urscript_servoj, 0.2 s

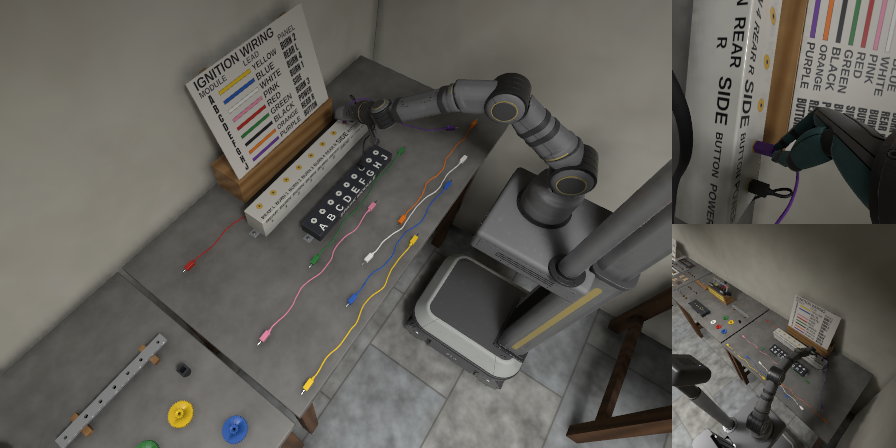R joints -15 47 -1 77 91 -21 -133, 696 69 971, 39 -60 -70, 86 50 6, 0, tips 10 33 104, 14 47 106, 5 37 53. Torso joints 579. Base. Camera 159 859 1873, 30 -43 -85, -81 -59 1
servoj([-0.2612, 0.8235, -0.0228, 1.3474, 1.5882, -0.3727, -2.3182])
rq_move(255)
set_thumb([0.010, 0.033, 0.104])
set_index([0.014, 0.047, 0.106])
set_middle([0.005, 0.037, 0.053])
set_torso([0.579])
set_base([0.000, 0.000, 0.0000])

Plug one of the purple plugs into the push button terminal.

servoj([-0.2447, 0.8136, -0.0015, 1.3430, 1.6363, -0.3821, -2.3836])
set_thumb([0.015, 0.049, 0.098])
set_index([0.017, 0.027, 0.098])
set_middle([0.005, 0.037, 0.054])
set_base([0.000, 0.000, 0.0003])
